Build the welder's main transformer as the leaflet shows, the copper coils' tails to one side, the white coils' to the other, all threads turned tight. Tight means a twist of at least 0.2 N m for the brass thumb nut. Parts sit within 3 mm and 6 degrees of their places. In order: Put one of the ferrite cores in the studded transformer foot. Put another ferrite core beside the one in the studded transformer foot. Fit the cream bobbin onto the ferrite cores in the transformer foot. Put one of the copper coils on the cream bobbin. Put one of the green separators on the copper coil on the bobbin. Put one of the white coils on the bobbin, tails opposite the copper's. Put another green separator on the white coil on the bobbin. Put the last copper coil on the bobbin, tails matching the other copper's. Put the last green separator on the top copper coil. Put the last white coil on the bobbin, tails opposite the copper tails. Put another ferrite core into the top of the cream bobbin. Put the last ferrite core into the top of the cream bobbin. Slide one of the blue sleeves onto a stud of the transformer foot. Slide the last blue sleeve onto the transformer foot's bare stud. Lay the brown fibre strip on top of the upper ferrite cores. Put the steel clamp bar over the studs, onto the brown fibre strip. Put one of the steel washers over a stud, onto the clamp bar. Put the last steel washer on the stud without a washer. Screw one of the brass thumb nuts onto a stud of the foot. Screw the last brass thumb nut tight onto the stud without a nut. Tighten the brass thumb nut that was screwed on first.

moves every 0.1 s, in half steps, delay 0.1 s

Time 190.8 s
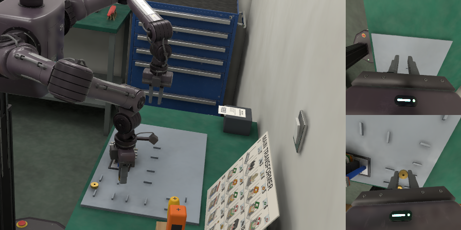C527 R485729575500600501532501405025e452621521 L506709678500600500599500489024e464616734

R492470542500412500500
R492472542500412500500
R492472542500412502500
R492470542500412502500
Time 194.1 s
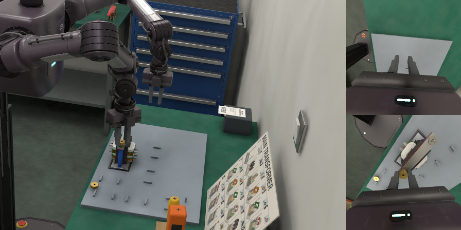C527 R481716607500600500585500553024e464606547 L506709679500600500599500489024e464616734

R498500498500600500500
R498500498500600500500
R498500498500602500500
R498500498500602500500e503520495
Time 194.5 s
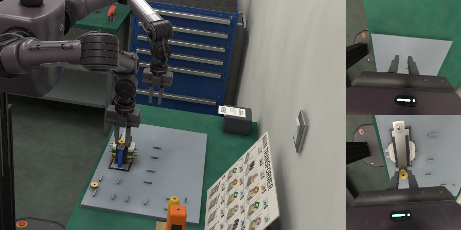C527 R481716607500600500598500479023e465612544 L506709679500600500599500489024e464616734

R498500498500600500500
R498500498500600500500
R498500498500602500500
R498500498500600500500
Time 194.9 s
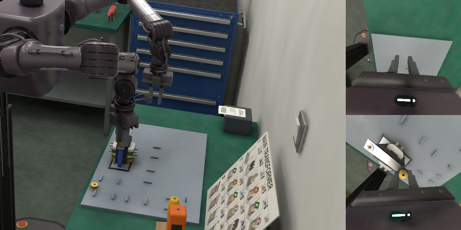C527 R481716607500600500555500416023e465617542 L506709679500600500599500489024e464616734

R498500500500600500500e503500506
R498500498500600500500e501490508
R498500498500600500500
R498500498500602500500e501498504
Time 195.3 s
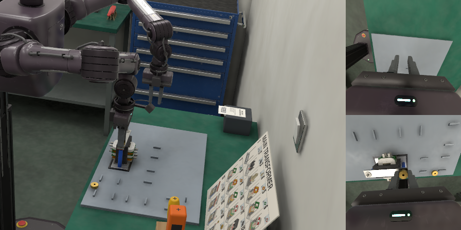C527 R481716608501600500481500402023e465618541 L506709679500600500599500489024e464616734

R498500498500602500500
R498500498500600500500e503506504
R498500498500600500500e501492506
R498500498500600500500
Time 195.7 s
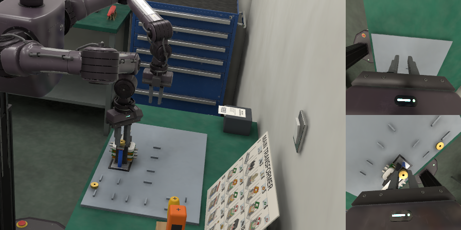C527 R481716608500600500418500443023e465619541 L506709679500600500599500489024e464616734

R498500498500600500500e502510500
R498500498500602500500e501494504
R498500498500602500500
R498500498500600500500e502504502
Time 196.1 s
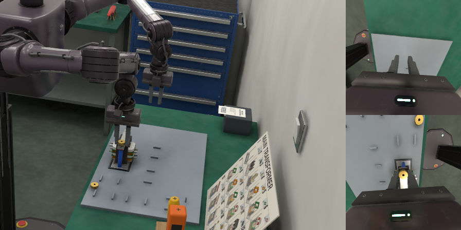C527 R481717608500600499401500517023e465618542 L506709679500600500599500489024e464616734

R498500498500600500500e500492502
R498500498500598500500
R498500498500584500500
R498500498500564500500
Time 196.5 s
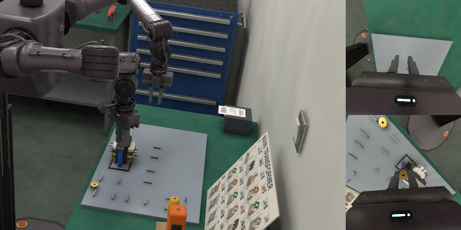C527 R481717608500600499441500581023e465619542 L506709679500600500599500489024e464616734

R498500498500536500500
hold
hold
hold
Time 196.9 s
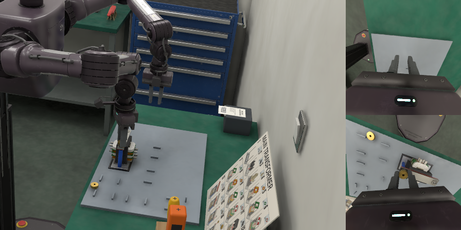C527 R481717608500600500468500595023e466621541 L506709679500600500599500489024e464616734

hold
R498500498500500500510
R498500498500500500509e500492502
Re500492502
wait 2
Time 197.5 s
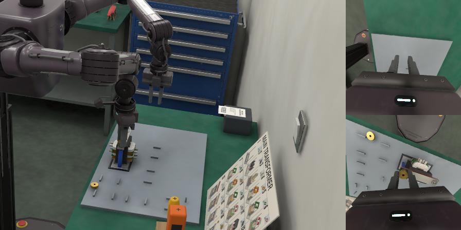C527 R481717608500600500468500595031e465620541 L506709679500600500599500489024e464616734

hold
R498500498500486500500
R498500498500462500500
R498498498500436500500
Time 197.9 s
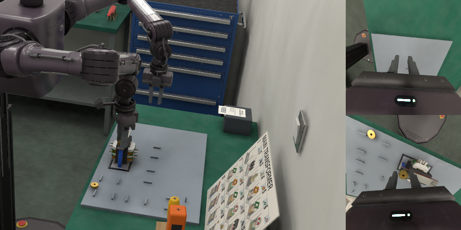C527 R481717607499600499455500589032e466620542 L506709679500600500599500489024e464616734

R498498500502414500500
R498498500502404500500e499478508
R498498498500400500500
R498498498500398498500
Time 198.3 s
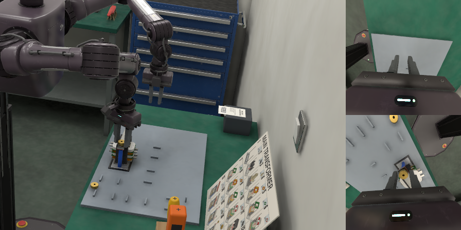C527 R481717608500600500412500548032e465617543 L506709679500600500599500489024e464616734

R498500498500400498500e497476510
R498498498500400500500
R498498498500400500500
R498498498500400500500e498476512
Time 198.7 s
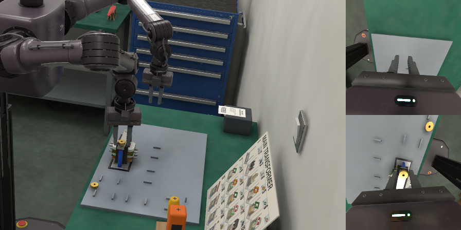C527 R481717607500600499404500472032e465611545 L506709679500600500599500489024e464616734

R498498498500398500500
R498498498500400500500
R496500499500400500500e496476515
R498498498502400500500
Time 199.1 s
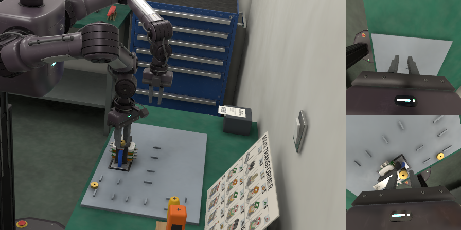C527 R481717607500600500450500413032e464606548 L506709679500600500599500489024e464616734

R498498498500400500500
R498500498500400500500e495476521
R498500500500398500500
R498498498500398500500
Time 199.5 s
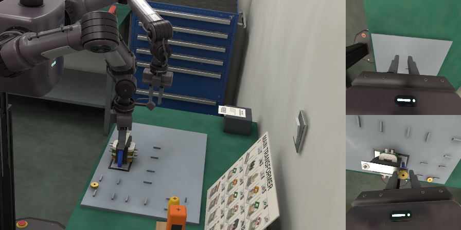C527 R481717608500600500525500403032e463600551 L506709679500600500599500489024e464616734

R498498498500400500500e499494506
R498498498502400500500
R498500498502400500500e500502498
R498498498500400500500
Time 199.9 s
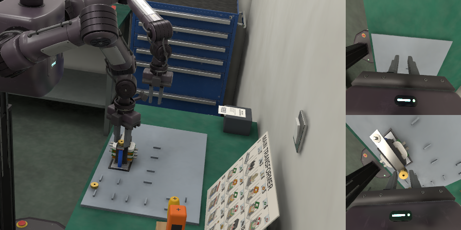C527 R481717607500600500586500449032e462597554 L506709679500600500599500489024e464616734

R498498498500400500500e504508497
R498498498500400500500
R498500498500400500500e501500504
R498498498500400500500e502502502
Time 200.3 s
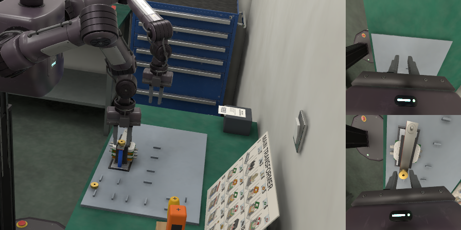C527 R481717607500600500597500523032e462597554 L506709679500600500599500489024e464616734

R498498498500400500500
R498500498500408500500
R498500498500424500500
R498498498500450500500
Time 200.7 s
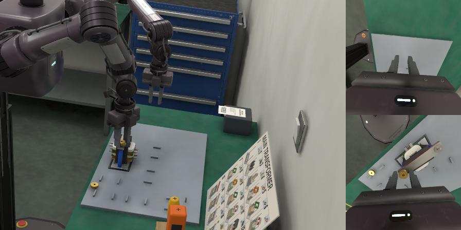C527 R481717608500600500558500582032e461595556 L506709679500600500599500489024e464616734

R498498498500478500500
hold
hold
hold
hold
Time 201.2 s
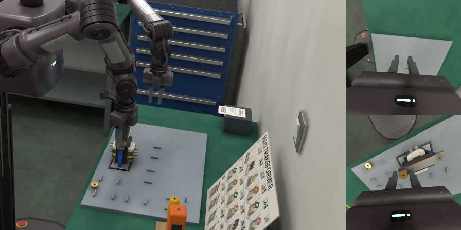C527 R481716608500600500544500590032e461594557 L506709679500600500599500489024e464616734

R498498498500500500468
hold
hold
R498500498
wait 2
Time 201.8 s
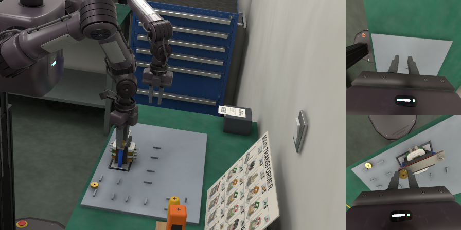C527 R481716608499600500544501590024e461594557 L506709679500600500599500489024e464616734

R498500498500514500500
R498500498500540500500
R498500498502564500500
R498500498500584500500
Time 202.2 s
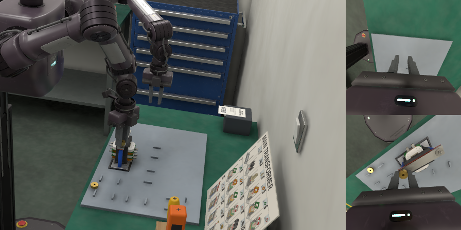C527 R481716608499600500562501579023e461595556 L506709679500600500599500489024e464616734

R498500498500596500500
R498500498500600500500e507524481
R498500498500602500500
R498500498500602498500
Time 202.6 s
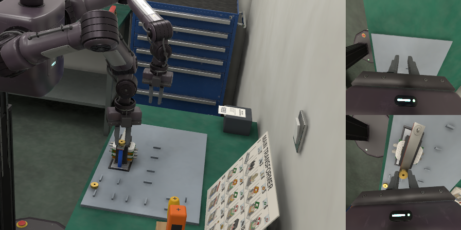C527 R481716608499600500600501507023e463601550 L506709679500600500599500489024e464616734

R498500498500600500500
R498500498500600500500e504522487
R498500498500600498500
R498500498500600500500
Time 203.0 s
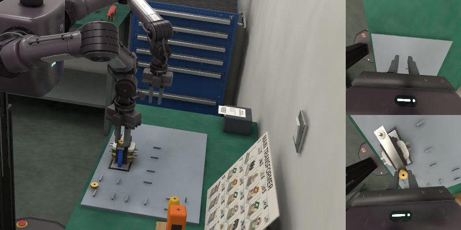C527 R481716608500600500582500443023e464605548 L506709679500600500599500489024e464616734

R498500498500600500500
R498500498500600500500
R498500498500600500500e505524493
R498500498500602500500
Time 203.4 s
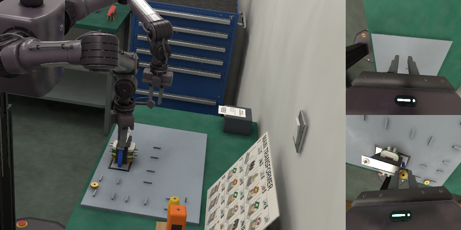C527 R481717608500600500520500402023e465611544 L506709679500600500599500489024e464616734

R498500498500602500500
R498500498500600500500e503522495
R498500498500600500500
R498500498500600500500
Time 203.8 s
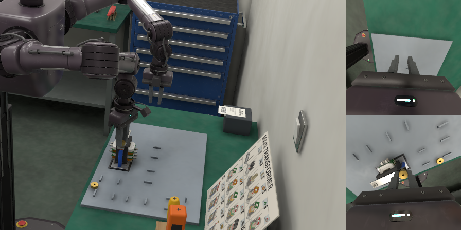C527 R481717608500600500445500416023e465616542 L506709679500600500599500489024e464616734

R498500498500602500500e502512500
R498500498500602500500e501492506
R498500498500600500500
R498500498500600500500e500502502
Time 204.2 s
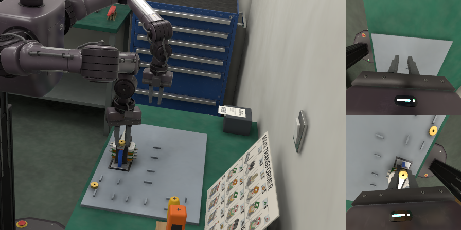C527 R481717608500600500401500488023e465619541 L506709679500600500599500489024e464616734

R498500498500600500500e501496506
R498500498500600500500
R498500498500602500500e503500504
R498500498500602500500e501492506
